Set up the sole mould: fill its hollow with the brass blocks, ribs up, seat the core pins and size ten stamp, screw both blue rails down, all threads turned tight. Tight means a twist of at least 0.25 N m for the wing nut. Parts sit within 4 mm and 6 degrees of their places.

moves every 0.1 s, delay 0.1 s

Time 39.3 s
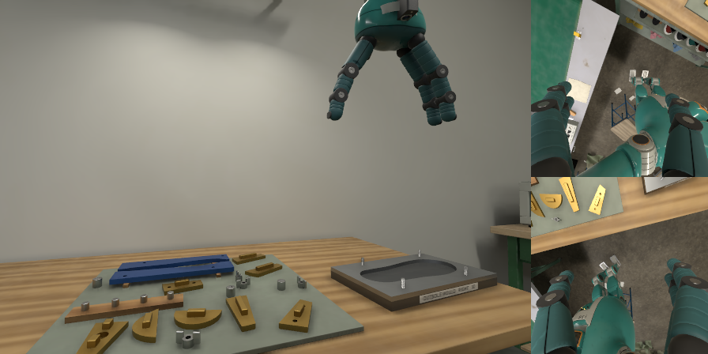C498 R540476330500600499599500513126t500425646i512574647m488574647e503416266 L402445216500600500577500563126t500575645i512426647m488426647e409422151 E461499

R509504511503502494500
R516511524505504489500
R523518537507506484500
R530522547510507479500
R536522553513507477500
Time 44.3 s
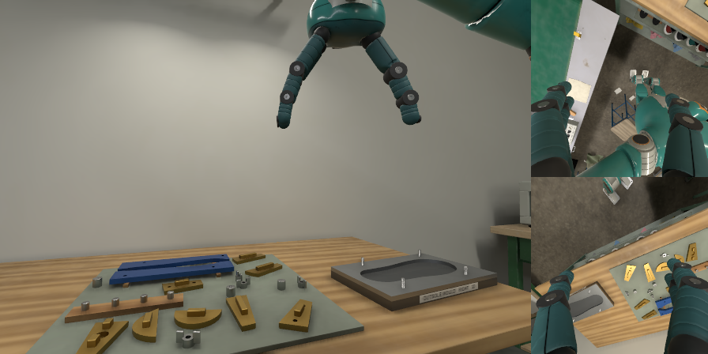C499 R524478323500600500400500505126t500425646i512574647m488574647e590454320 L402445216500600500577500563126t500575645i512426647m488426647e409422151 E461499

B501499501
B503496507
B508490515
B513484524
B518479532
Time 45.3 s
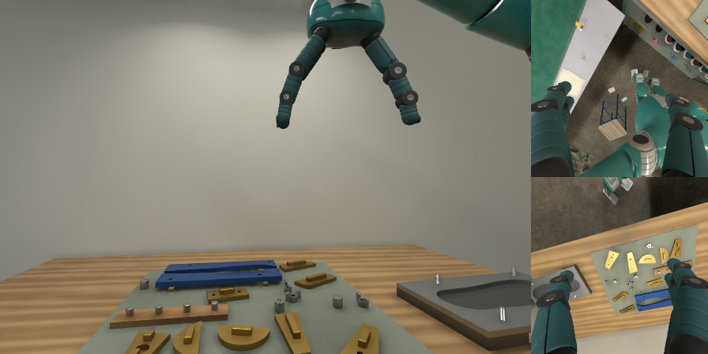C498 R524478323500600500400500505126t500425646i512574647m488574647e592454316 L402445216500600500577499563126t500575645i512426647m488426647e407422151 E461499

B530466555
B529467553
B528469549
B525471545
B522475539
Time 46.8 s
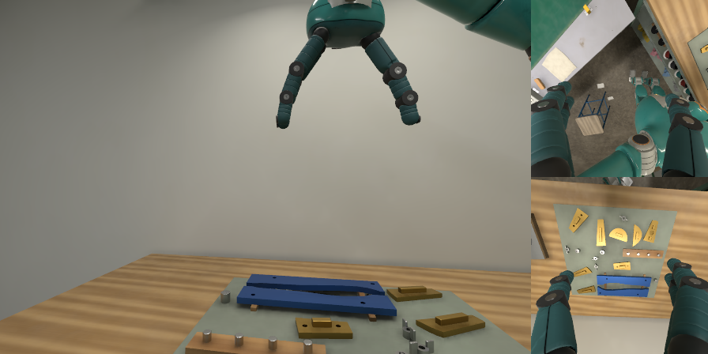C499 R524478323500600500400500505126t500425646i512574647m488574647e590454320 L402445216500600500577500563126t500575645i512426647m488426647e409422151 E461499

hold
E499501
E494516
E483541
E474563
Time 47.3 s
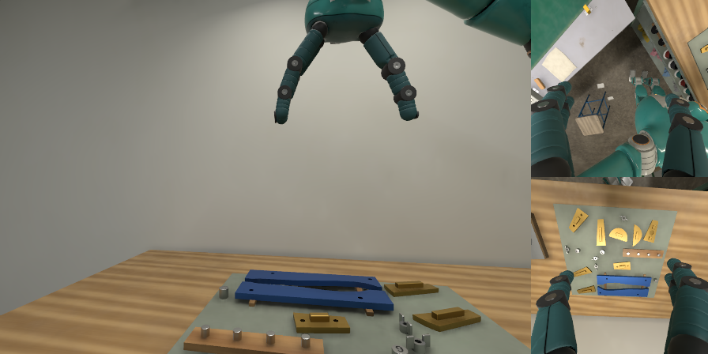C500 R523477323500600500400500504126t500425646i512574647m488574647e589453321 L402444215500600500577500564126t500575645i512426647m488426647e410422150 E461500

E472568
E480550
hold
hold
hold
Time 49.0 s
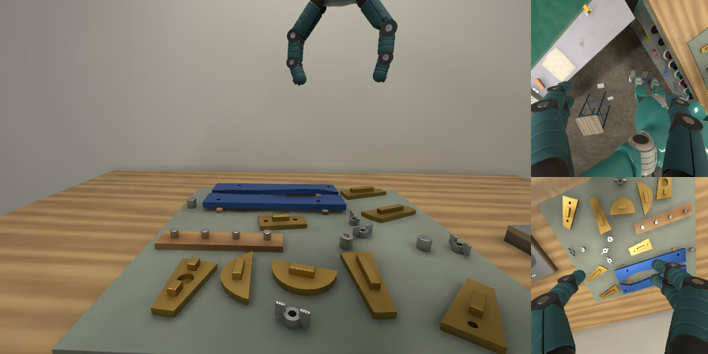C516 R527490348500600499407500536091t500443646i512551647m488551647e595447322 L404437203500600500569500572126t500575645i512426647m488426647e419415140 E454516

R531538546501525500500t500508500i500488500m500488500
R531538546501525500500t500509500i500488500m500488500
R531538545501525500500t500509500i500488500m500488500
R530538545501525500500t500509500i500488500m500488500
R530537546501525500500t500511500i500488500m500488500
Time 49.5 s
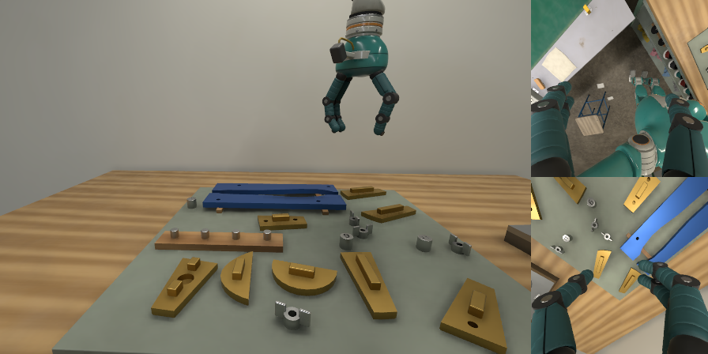C516 R545512375500600499437500577057t500457646i512530647m488530647e596452322 L404437203500600500569500572126t500575645i512426647m488426647e419415140 E454516

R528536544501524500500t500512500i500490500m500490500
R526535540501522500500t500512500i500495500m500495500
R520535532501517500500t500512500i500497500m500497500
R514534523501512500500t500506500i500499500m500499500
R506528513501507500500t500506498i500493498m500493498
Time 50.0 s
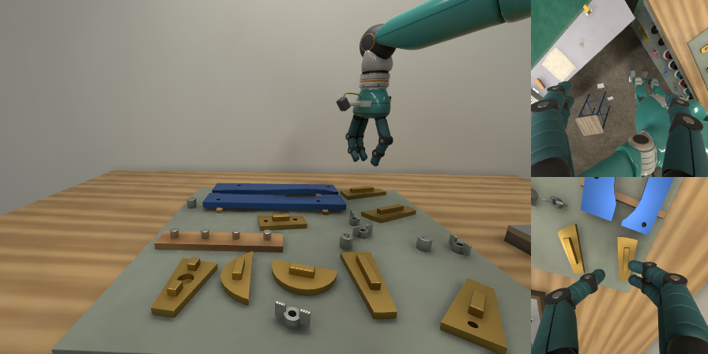C516 R558531396500600500470500596028t500474646i512520647m488520647e588464329 L404437203500600500569500572126t500575645i512426647m488426647e419415140 E454516

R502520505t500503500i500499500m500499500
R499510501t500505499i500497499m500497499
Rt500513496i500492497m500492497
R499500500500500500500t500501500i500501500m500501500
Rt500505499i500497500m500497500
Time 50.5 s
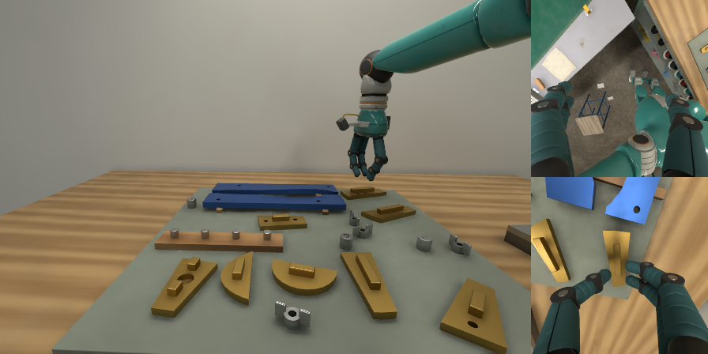C516 R559539398500600500475500597011t500485643i512513644m488513644e587466330 L404437203500600500569500572126t500575645i512426647m488426647e419415140 E454516

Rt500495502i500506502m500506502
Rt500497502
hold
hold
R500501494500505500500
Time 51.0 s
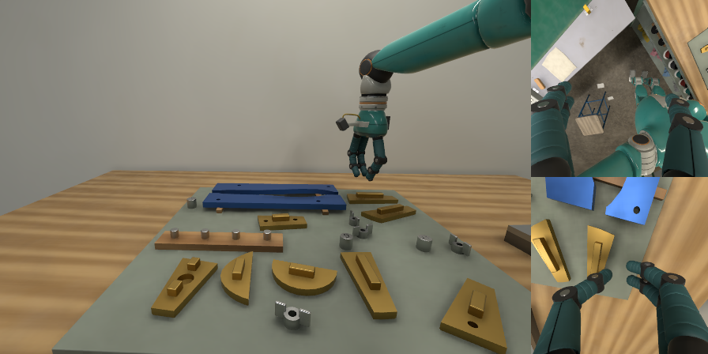C516 R559539398500600500475500597020t500481645i512518646m488518646e587466330 L404437203500600500569500572126t500575645i512426647m488426647e419415140 E454516

R500503487500511500500
R499504480500516500500
R499507477500518500500
R499511482500514500500
R500514490500508500500
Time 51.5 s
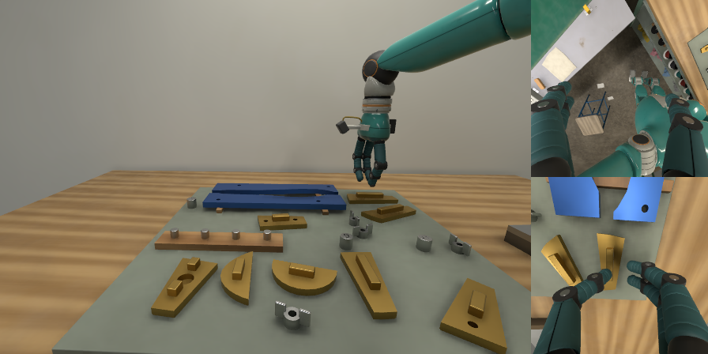C516 R559540391500600500495500600021t500481646i512518646m488518646e593463327 L404437203500600500569500572126t500575645i512426647m488426647e419415140 E454516

R500514497
R500513499
R500508500
hold
hold
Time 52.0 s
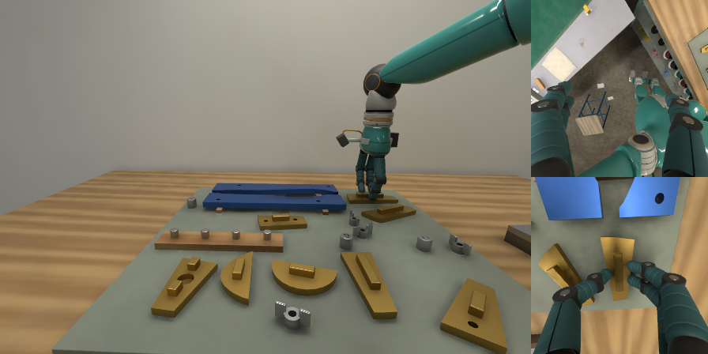C516 R559547388500600500503500600021t500481646i512518646m488518646e594464326 L404437203500600500569500572126t500575645i512426647m488426647e419415140 E454516

hold
hold
R500501500
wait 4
R500500500t500505500i500497501m500497501
R500499500i500496501m500496501
Rt500505500i500496500m500495500
Rt500500499i500494500m500499500
Rt500500499i500494500
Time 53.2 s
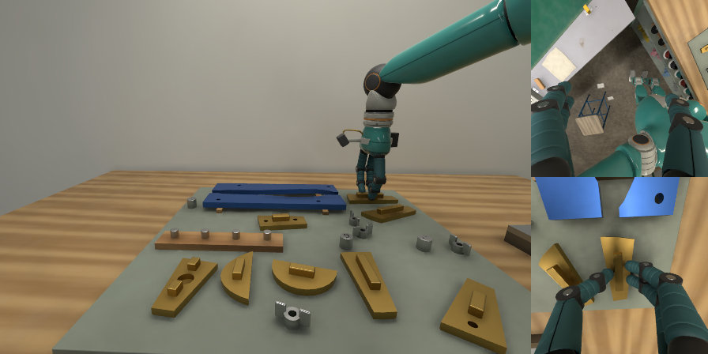C516 R559547388500600500502500600016t500483646i512515647m488517648e594464326 L404437203500600500569500572126t500575645i512426647m488426647e419415140 E454516

Ri500495500
R500501500i500494500m500499499
R500503500t500509497i500493497m500491497e498499501
Rt500519492i500486493m500484494e498499501
Rt500526487i500481490m500480491
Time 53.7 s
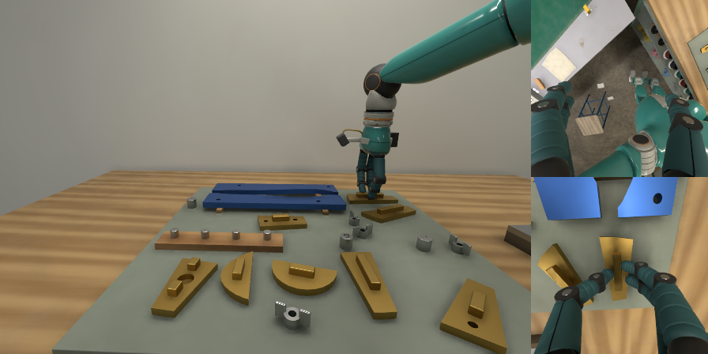C516 R559547388500600500503500600009t500485645i512510647m488512646e593463326 L404437203500600500569500572126t500575645i512426647m488426647e419415140 E454516

Rt500524488i500480490m500485493
Ri500479490m500484493
R500500500t500523488
R500494500
R500484500
R500467500
R500456500500501500500
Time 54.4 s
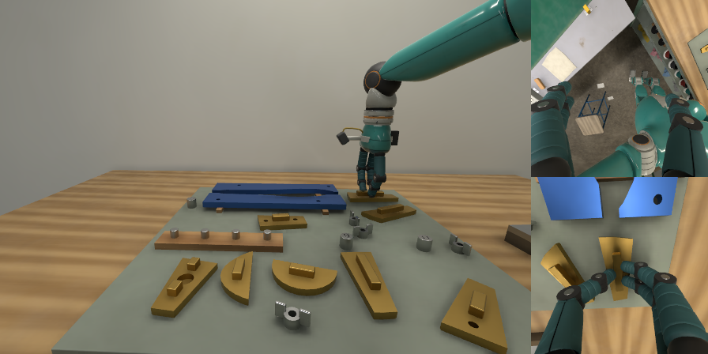C516 R559545388500600500502500600006t500487645i512509646m488510645e594462326 L404437203500600500569500572126t500575645i512426647m488426647e419415140 E454516

R500462500
R499476499
R500488500
hold
hold
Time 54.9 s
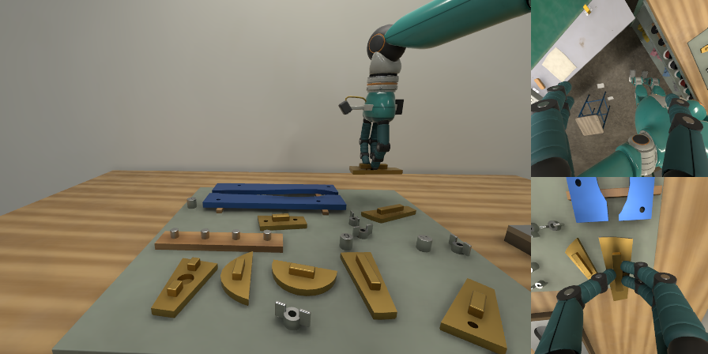C516 R559529388500600500503500600006t500487645i512509646m488510645e596457324 L404437203500600500569500572126t500575645i512426647m488426647e419415140 E454516

hold
B500500497
B500500487
B500499472
B499499458
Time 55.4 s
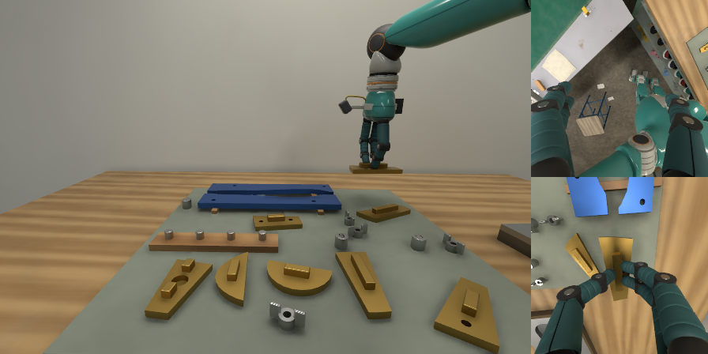C516 R559529388500600500503500600006t500487645i512509646m488510645e594457325 L404437203500600500569500572126t500575645i512426647m488426647e419415139 E454516

B499498446
R500499499 B499498437
B499498430
B499498427
Ri500480490m500483491 B500498427
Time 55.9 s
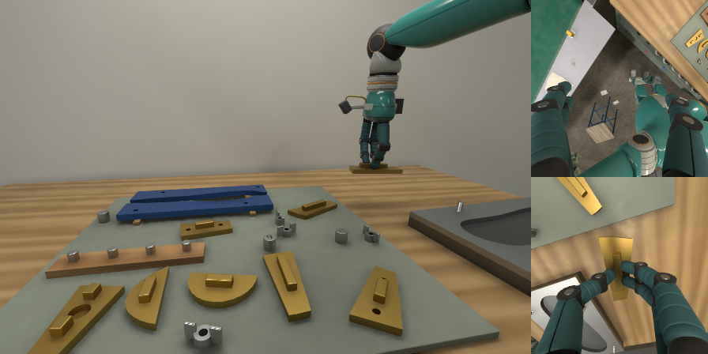C516 R559529388500600500503500600006t500487645i512509646m488510645e596457324 L404437203500600500569500572126t500575645i512426647m488426647e419415140 E454516

B500498430
B499498436
B499498444
B499499455
B500499468
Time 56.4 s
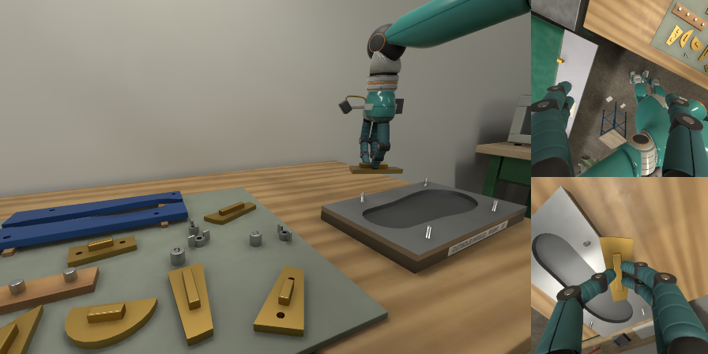C516 R559529388500600500503500600006t500486645i512509646m488510645e595457324 L404437203500600500569500572126t500575645i512426647m488426647e419415140 E454516

B500500483
hold
hold
hold
hold
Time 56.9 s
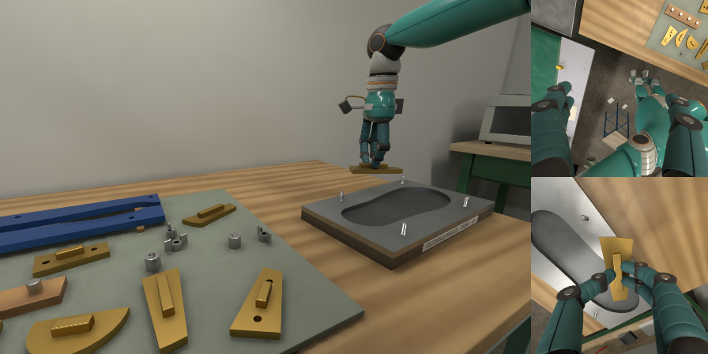C516 R559529388500600500503500600006t500486645i512509646m488510645e596457324 L404437203500600500569500572126t500575645i512426647m488426647e419415140 E454516

hold
hold
hold
R501499499500495500500
R503499498500489500500
R506499495500480500500
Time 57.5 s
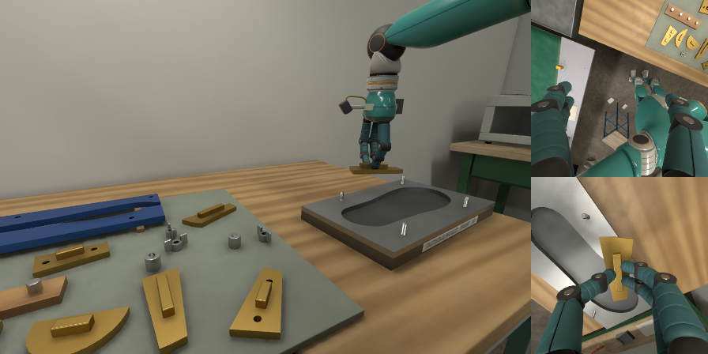C516 R560529388500600500496500600006t500486645i512509646m488510645e596457324 L404437203500600500569500572126t500575645i512426647m488426647e419415140 E454516

R509499493500471500500
R512499492500462500500
R513500491500457500500
R514500490500455499500
R513500490500454499500
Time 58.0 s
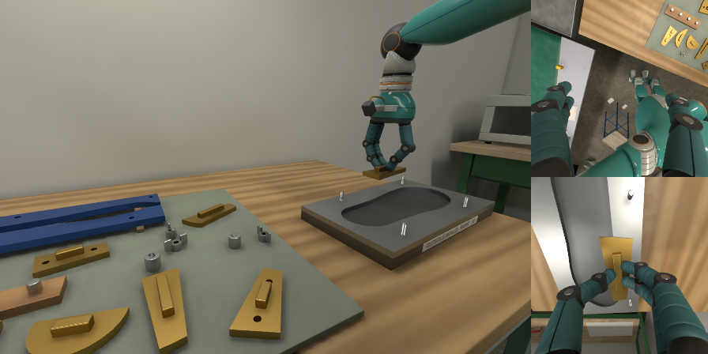C516 R565530384500600501439499579006t500486645i512509646m488510645e600453320 L404437203500600500569500572126t500575645i512426647m488426647e419415140 E454516

R513500491499454500500
R514500491499454500500
R513500490500454499500
R513500490500454499500
R512500491499457500500
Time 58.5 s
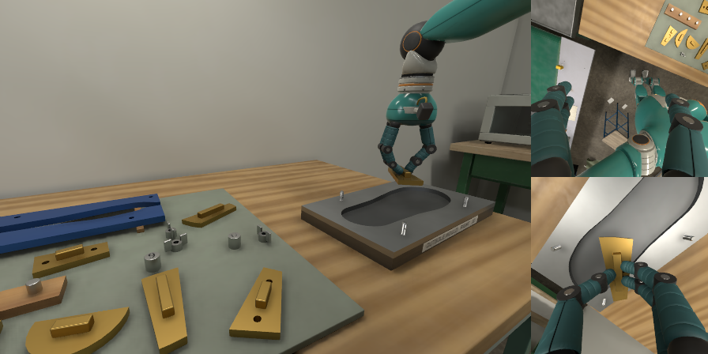C516 R572531379500600501400500506006t500486645i512509646m488510645e604448316 L404437203500600500569500572126t500575645i512426647m488426647e419415140 E454516

R511501492499461500500
R509506494500467500500
R508511495500475500500
R504514497500486500500
R501513499500494500500
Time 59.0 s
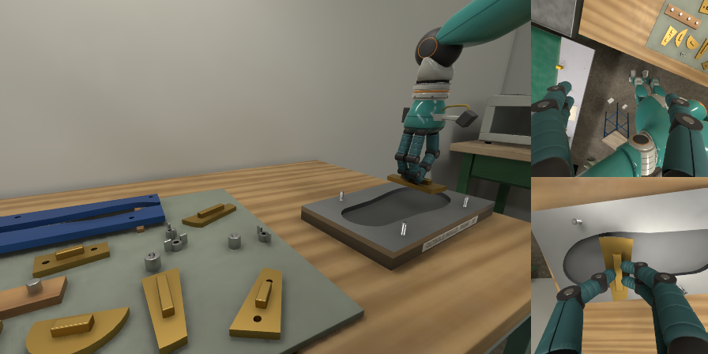C516 R577535375499600500415499448006t500486645i512509646m488510645e605445313 L404437203500600500569500572126t500575645i512426647m488426647e419415140 E454516

R500508499
hold
hold
R500498500i500481491m500483491
hold
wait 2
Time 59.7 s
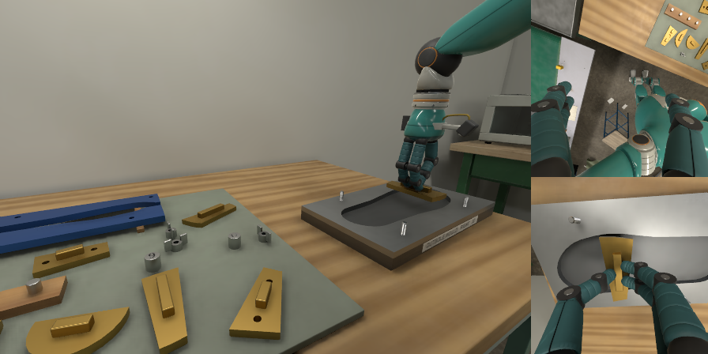C516 R577538375499600500415499447006t500486645i512509646m488510645e605446314 L404437203500600500569500572126t500575645i512426647m488426647e419415140 E454516

R497502498
R495506496
R495509496
R496509497
R497508498
R499506499
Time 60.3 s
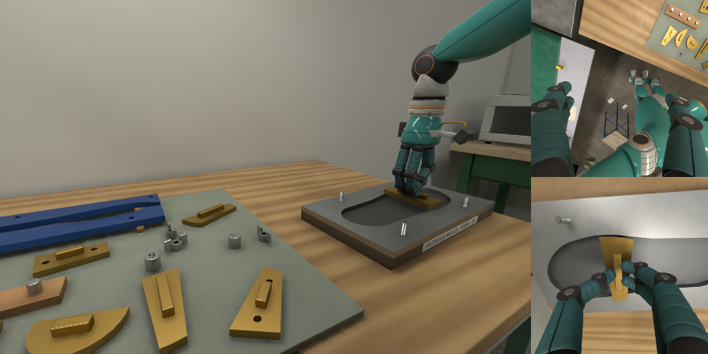C516 R575541374499600500415499447006t500486645i512509646m488510645e605448314 L404437203500600500569500572126t500575645i512426647m488426647e419415140 E454516

R500505500
R500505501
R499504501
hold
hold
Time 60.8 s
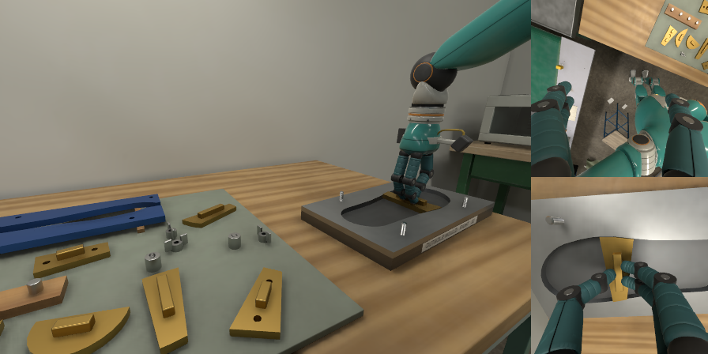C516 R575544374499600500415499447006t500486645i512509646m488510645e604449315 L404437203500600500569500572126t500575645i512426647m488426647e419415140 E454516

hold
R500501500t500518491i500486494m500487494
Rt500506497i500495498m500495498
Rt500499500i500501500m500501500
Rt500498500i500502500m500502500
Rt500497500i500504500m500503500
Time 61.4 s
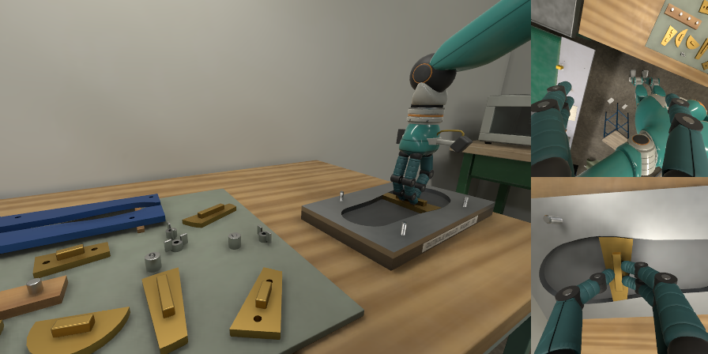C516 R575544374499600500415499447010t500484645i512510646m488511645e604449315 L404437203500600500569500572126t500575645i512426647m488426647e419415140 E454516

Rt500497500i500504500m500503500
R500501500m500503500
Rt500498500i500503501
R500500500t500498500i500503501m500501500
R500494500t500501500
R499486500i500503501
R498476499t500501500i500505500m500501500
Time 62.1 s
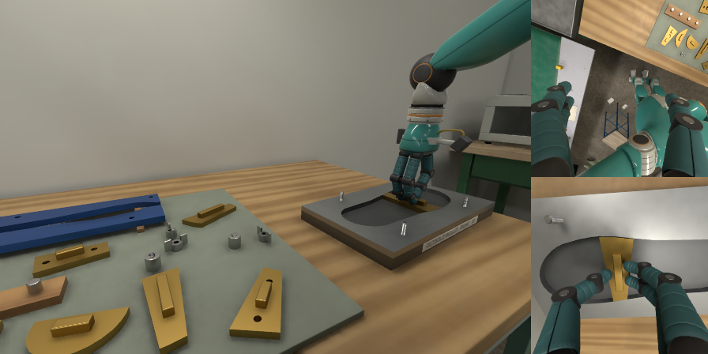C516 R575544374499600500415499447017t500481645i512514646m488515645e604448315 L404437203500600500569500572126t500575645i512426647m488426647e419415140 E454516

R496470497500499500500t500499501i500503500m500502501
R487474492500496500500m500503501
R477482486500493500500m500503501
R467492479500490500500
R459497474500488500500
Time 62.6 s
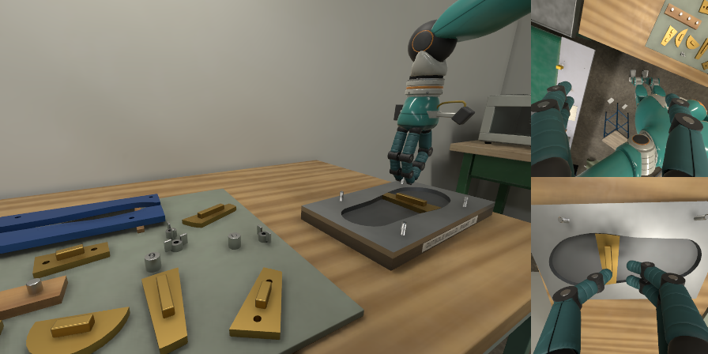C516 R569531370499600500419500442020t500481646i512518647m488517646e606443311 L404437203500600500569500572126t500575645i512426647m488426647e419415140 E454516

R452500470500486500500
R448501467499485500500
R446501466499485500500
R445500466500484500500
R445500465500484500500
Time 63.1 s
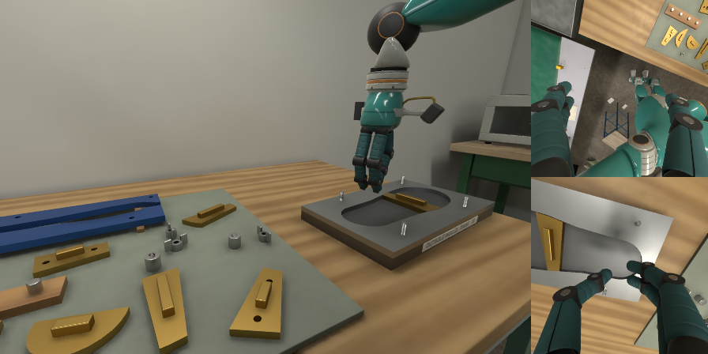C516 R541531352500600500438500421020t500481646i512518647m488518646e602449317 L404437203500600500569500572126t500575645i512426647m488426647e419415140 E454516

R445500465499484500500e477523524
R446501466499484501500
R445500466500484501500
R446501465500484500500
R446500465500484500500
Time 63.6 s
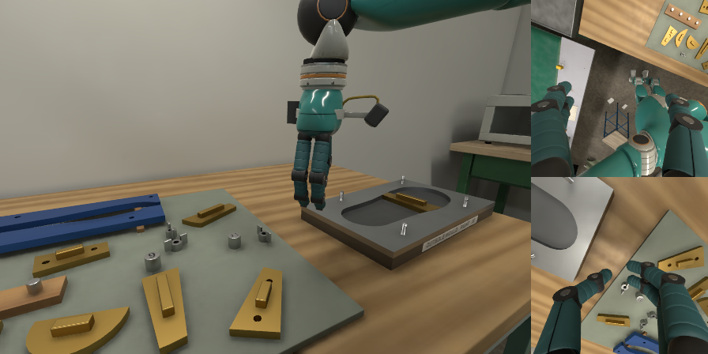C516 R515531335499600500462500408020t500481646i512518647m488518646e589460328 L404437203500600500569500572126t500575645i512426647m488426647e419414140 E454516

R446500465499485500500
R446501465499485500500
R446501465500484500500e437517508
R446500465500484500500
R445500466500484500500
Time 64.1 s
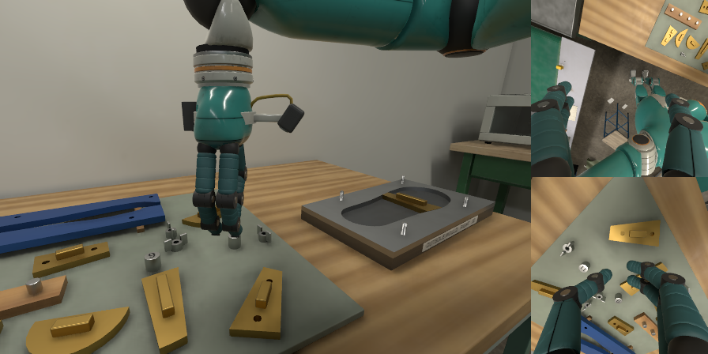C516 R487531316500600500490500400020t500481646i512518647m488518646e559473336 L404437203500600500569500572126t500575645i512426647m488426647e419414140 E454516

R447501466500484500500
R451500469500485501500
R457501472500488501500
R467507478500490501500
R476514484500492501500
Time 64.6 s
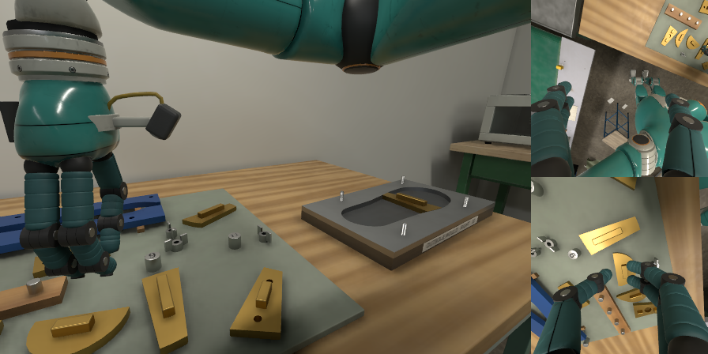C516 R460531298500600500518500402020t500481646i512518647m488518646e527478331 L404437203500600500569500572126t500575645i512426647m488426647e419414140 E454516

R486517491
R494516497500499500500
R499510499
hold
hold
